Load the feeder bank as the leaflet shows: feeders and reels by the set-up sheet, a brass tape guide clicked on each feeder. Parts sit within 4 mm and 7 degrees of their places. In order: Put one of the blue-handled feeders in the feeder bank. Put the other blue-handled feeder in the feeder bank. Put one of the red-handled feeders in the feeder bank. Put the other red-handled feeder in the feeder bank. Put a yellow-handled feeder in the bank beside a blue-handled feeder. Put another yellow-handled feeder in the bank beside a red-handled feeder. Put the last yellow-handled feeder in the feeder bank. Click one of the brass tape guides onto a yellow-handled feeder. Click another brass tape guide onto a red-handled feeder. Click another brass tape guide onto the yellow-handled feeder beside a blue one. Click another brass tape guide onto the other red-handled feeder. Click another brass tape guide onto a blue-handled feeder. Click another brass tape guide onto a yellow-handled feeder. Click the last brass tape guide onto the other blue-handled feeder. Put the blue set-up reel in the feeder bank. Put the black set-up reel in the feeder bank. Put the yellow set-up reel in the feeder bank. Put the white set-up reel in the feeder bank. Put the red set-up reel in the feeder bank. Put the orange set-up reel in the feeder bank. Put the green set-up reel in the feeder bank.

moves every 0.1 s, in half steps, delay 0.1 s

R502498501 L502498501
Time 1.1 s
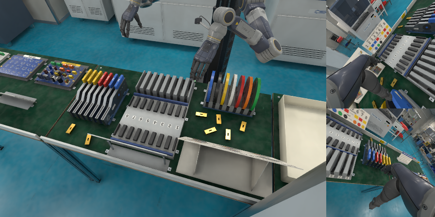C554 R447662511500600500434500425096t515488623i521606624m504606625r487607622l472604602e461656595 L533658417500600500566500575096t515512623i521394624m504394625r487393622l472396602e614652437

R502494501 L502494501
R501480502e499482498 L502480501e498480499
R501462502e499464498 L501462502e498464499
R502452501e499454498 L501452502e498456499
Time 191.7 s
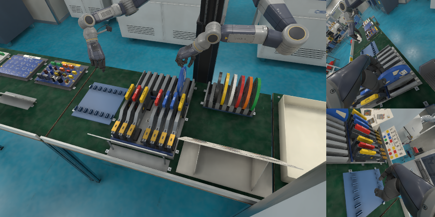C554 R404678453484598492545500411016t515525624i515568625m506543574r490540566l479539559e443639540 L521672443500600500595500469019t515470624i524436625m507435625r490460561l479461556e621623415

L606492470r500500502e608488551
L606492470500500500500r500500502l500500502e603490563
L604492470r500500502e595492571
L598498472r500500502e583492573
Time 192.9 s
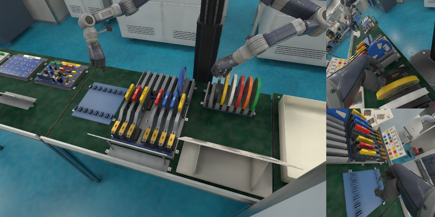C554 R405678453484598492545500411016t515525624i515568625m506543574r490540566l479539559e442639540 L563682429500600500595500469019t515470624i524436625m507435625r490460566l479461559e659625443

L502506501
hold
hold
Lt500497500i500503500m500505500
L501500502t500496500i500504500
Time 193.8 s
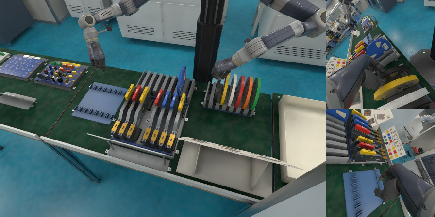C554 R405678453484598492545500411016t515525624i515568625m506543574r490540566l479539559e443639540 L562685430500600500595500469011t515467625i524441625m507441626r490460566l479461559e659626443

Lt501488496i499504498m499505497r500500497l500500497
L502496501t501487495i499506498m499507497
L502480501t501488496r500500497l501500497
L501460502i499506498r500500497
L501436502m500507497l501499498
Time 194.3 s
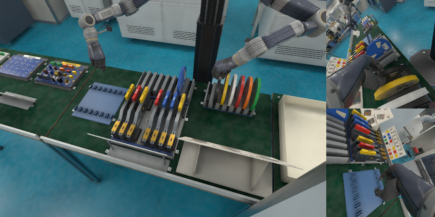C554 R405678453484598492545500411016t515525624i515568625m506543574r490540566l479539559e443639540 L563683429500600500595500469009t515465624i524441625m506441625r490460563l479461556e659625443

L499414504r500500497l500500498e505460484
L487404506e494450468
L470406511r500499497l500500498e480452454
L446418521e462458438
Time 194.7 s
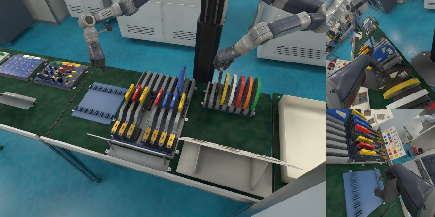C554 R405678453484598492545500411016t515525624i515568625m506543574r490540566l479539559e443639540 L561666430500600500595500469009t515465624i523441625m506441625r490460559l479460554e660617440

L427432527e437460425
L416440528r499499499l500499499e424460423
L415442528e413456428
L417442530e410454438
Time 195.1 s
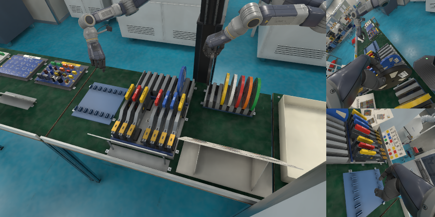C554 R405678453484598492545500411016t515525624i515568625m506543574r490540566l479539559e443638540 L547650435500600500595500469009t515465624i523441625m506441625r490459557l479460552e647608425

L417442530r500499499l500499499e404452446
L415448530e399456456
L411456531e395460465
L407472531e394468474
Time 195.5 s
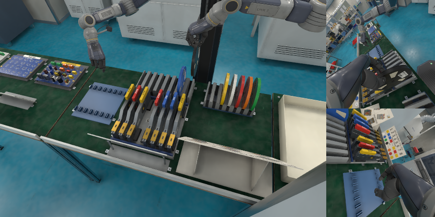C554 R405678453484598492545500411016t515525624i515568625m506543574r490540566l479539559e443639540 L527638441501600500595499469009t515465624i523441625m506441625r490458556l478458551e626597412

L408494533e397476484
L419526529
L434556522
L449580518
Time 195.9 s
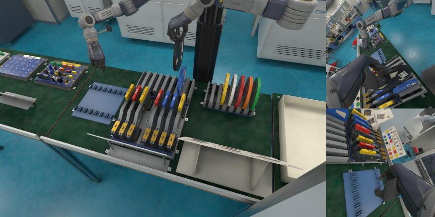C554 R404678453484598492545500411016t515525624i515568625m506543574r490540566l479539559e443639540 L507637448501600500595499469009t515465624i523441625m506441625r490458556l478458551e603592409

L460592514e452542500
Re499498498 L468594512e461542504
L474588510e468548506
L486576509e479544506
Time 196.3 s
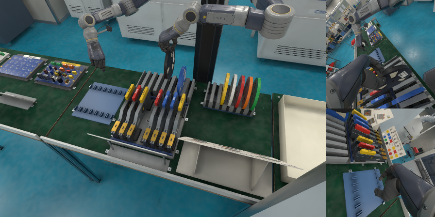C554 R405678453484598492545500411016t515525624i515568625m506543574r490540566l479539559e443639540 L497656451500600500595500469009t515465624i523441625m506441625r490458556l478458551e592600409

L497558505e491534505
L502532501e497518503
Le500504500
Lt500488496r500499499
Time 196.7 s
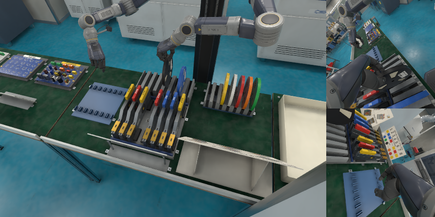C554 R405678453484598492545500411016t515525624i515568625m506543574r490540566l479539559e443638540 L494669452500600500595500469009t515465624i523441625m506441625r490458556l478458551e589607410

hold
hold
hold
hold
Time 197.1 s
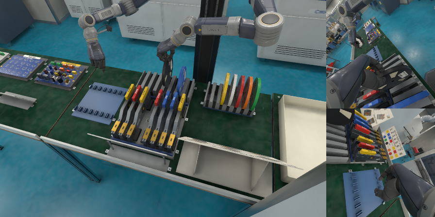C554 R405678453484598492545500411016t515525624i515568625m506543574r490540566l479539559e443639540 L494669452500600500595500469009t515465624i523441625m506441625r490457556l478458551e589607410

L501502502
L497504503
L497512505
L501520504
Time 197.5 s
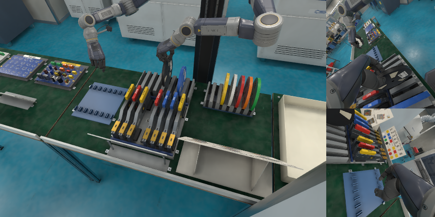C554 R405678453484598492545500411016t515525624i515568625m506543574r490540566l479539559e443639540 L493670452500600500595500469009t515465624i523441625m506441625r490457556l478458551e588608410

L502532501
L504542501
L507544502
L508540500e501518504
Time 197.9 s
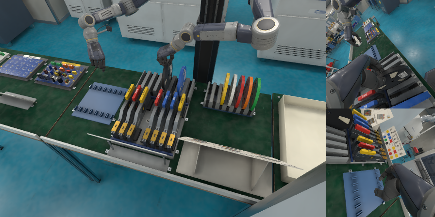C554 R405678453484598492545500411016t515525624i515568625m506543574r490540566l479539559e443639540 L494678452500600500595500469009t515465624i523441625m506441625r490457556l478458551e588612411

L506532500e499510502
L504526501
hold
L502502501
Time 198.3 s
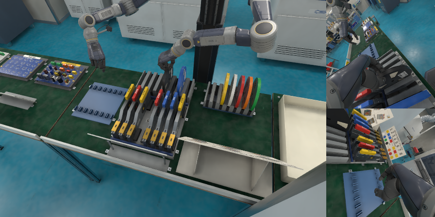C554 R405678453484598492545500411016t515525624i515568625m506543574r490540566l479539559e443639540 L494685452500600500595500469009t515465624i523441625m506441625r490457556l478458551e588615411

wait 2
Lt500494498i500503499m500504498
L502498501t501500500i500501500m500501500
Lt500501500i500498500m500498500
L502494501t500502500i500497500m500497500
L502480501i500497500m500497500
L504462501i500499500
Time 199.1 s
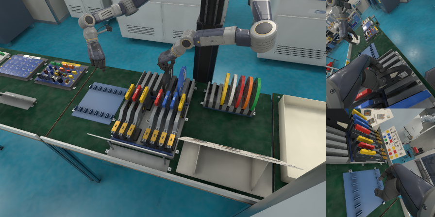C554 R405678453484598492545500411016t515525624i515568625m506543574r490540566l479539559e443639540 L494684452500600500595500469014t515468624i524439625m507439625r490457556l478458551e588615411

L516448497t500501500i500499500m500498500r500501504l500501503
L531442493t500502500m500498500r500501503
L558458484i500499501r500502506l501502506e559470488
L583478477i500499501r500501504e584482493
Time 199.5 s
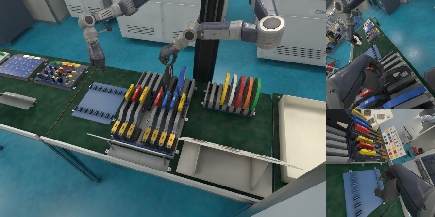C554 R404678453484598492545500411016t515525624i515568625m506543574r490540566l479539559e443639540 L498673450499600500595500469018t515469624i524437625m507436625r490458559l478459554e592611410

L596492473l500500503e601492500
L602494471r500500502l500500502e605490509
L602496471r500500502l500500502e612490518
L601496469r500500502e611490529
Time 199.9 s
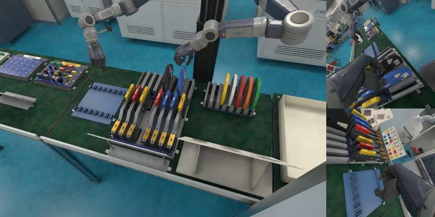C554 R405678453484598492545500411016t515525624i515568625m506543574r490540566l479539559e443639540 L519671444499600500595501469019t515470624i524436626m507436625r490459563l478460558e614607410

L601496469r500500502e609494540
L602496471e608496551
L602496471r500501501e604494560
L601496469
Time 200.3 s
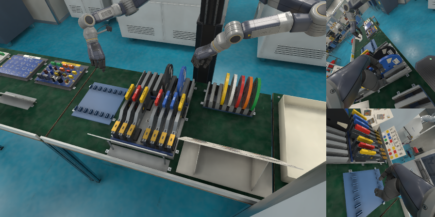C554 R405678453484598492545500411016t515525624i515568625m506543574r490540566l479539559e443639540 L541670437499600500595501469019t515470624i524436626m507436625r490459565l478461559e638606418

L601496469
L599496469
L592502472e562498573
L578510474
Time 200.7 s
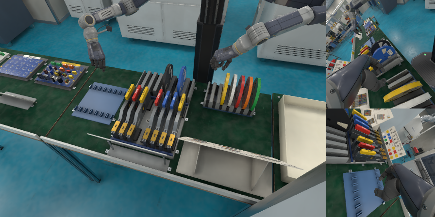C554 R405678453484598492545500411016t515525624i515568625m506543574r490540566l479539559e443638540 L562669430499600500595501469019t515470624i524436626m507436625r490460566l478461559e659607436

L551530482
L527548492
L510548499
L502540501
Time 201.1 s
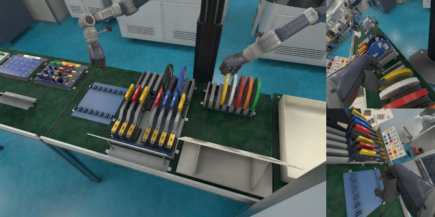C554 R405678453484598492545500411016t515525624i515568625m506543574r490540566l479539559e442639540 L572677427500600500595500469019t515470624i524436626m507436625r490460566l478461559e665610445

L501534502e494512495
L502530501
L501518502
hold
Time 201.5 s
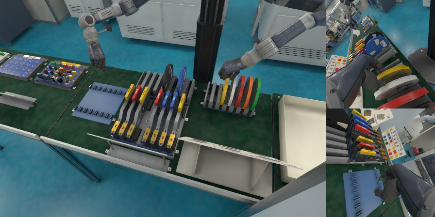C554 R405678453484598492545500411016t515525624i515568625m506543574r490540566l479539559e442638540 L572684427500600500595500469019t515470624i524436626m507436625r490460566l478461559e664613445

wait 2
L502500501t500497501i500506500m500505500
hold
Lt500496501i500506500m500505500
Lt500494500m500504500
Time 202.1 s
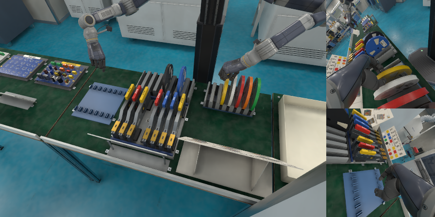C554 R405678453484598492545500411016t515525624i515568625m506543574r490540566l479539559e443638540 L572685427500600500595500469013t515468625i524440626m507439626r490460566l478461559e664614445

Lt501494498i499503499m500502499
Lt501489496i499506498m499504498r500499498l501500498
Lt501487495i499507497m499505497r500500497
L501498502i499507497r500500497l501500497
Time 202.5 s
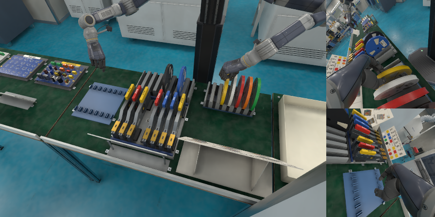C554 R405678453484598492545500411016t515525624i515568625m506543574r490540566l479539559e443638540 L572685427500600500595500469010t515466624i524442626m506441625r490460565l479460558e664614445

L501482502t501487495i498508497m500506497r500500497
L502462501r500500497l500500498
L502436501r500500497l500500498
L499416502e505456496
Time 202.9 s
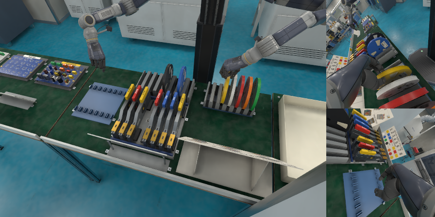C554 R405678453484598492545500411016t515525624i515568625m506543574r490540566l479539559e443638540 L572679427500600500595500469009t515466624i524442625m506442625r490460561l479460555e665612445

L487408506t502486496r500499497l500499498e500450487
L473410513e488450474
L450424520l500499498e471456454
L426438525r499499498l500499498e455458436
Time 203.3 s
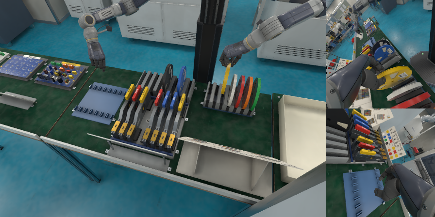C554 R405678453484598492545500411016t515525624i515568625m506543574r490540566l479539559e443638540 L568660428500600500595500469009t515466624i523442625m506442625r490459558l479459553e665602443

L415446528e435460426
L413450529e428458428
L415452530r500498499e419460435
L415452530e415456442
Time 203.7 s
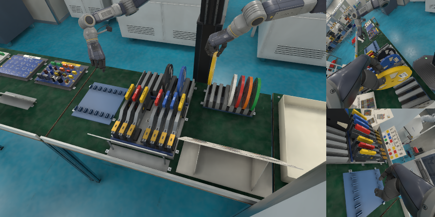C554 R405678453484598492545500411016t515525624i515568625m506543574r490540566l479539559e443638540 L549649434501600500595499469009t515466624i524442625m506442625r490458556l478459551e652593428

L415452530e411454450
L413454531e403460457
L411460531e401464464
L409466530e398464473
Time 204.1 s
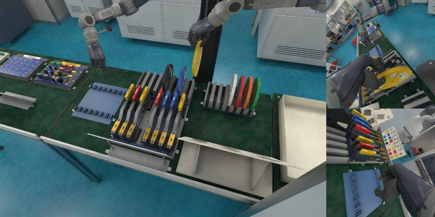C554 R405678453484598492545500411016t515525624i515568625m506543574r490540566l479539559e443639540 L529639440500600500595499469009t515466624i524442625m506442625r490457556l478459551e632583417

L407476531e394470480
L406484533e393478487
L406492533e391486494
L406498533e394494501
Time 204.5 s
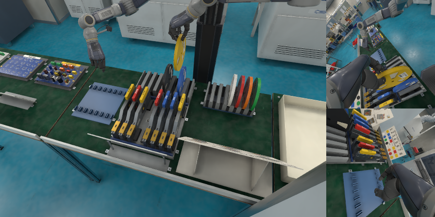C554 R405678453484598492545500411016t515525624i515568625m506543574r490540566l479539559e443639540 L508634447500600500595500469009t515466624i524442625m506442625r490457556l478459551e609576412

L408508533e395502507
L408516533e397510513
L411530530e401518518
L416542528
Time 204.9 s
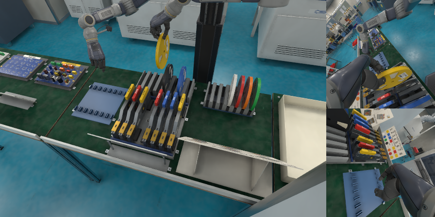C554 R405678453484598492545500411016t515525624i515568625m506543574r490540566l479539559e443638540 L487637455500600500595500469009t515466624i523442625m506442625r490457556l478459551e585575414

L422554526
L426562525e416544528
L428566524e422546532
L430566524e426550537
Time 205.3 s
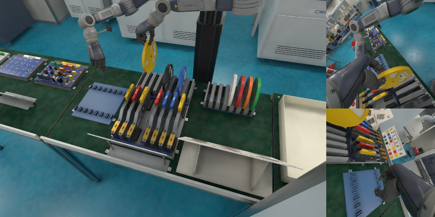C554 R405678453484598492545500411016t515525624i515568625m506543574r490540566l479539559e443639540 L469649460500600500595500469009t515466624i523442625m506442625r490457556l478459551e566583419

L437568519e435552539
L446566516
L469560509
L490552503
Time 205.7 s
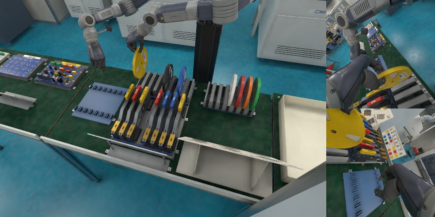C554 R404678453484598492545500411016t515525624i515568625m506543574r490540566l479539559e442639540 L455663465501600500595500469009t515466624i523442625m506442625r490457556l478459551e552594427

L501532498
hold
hold
hold
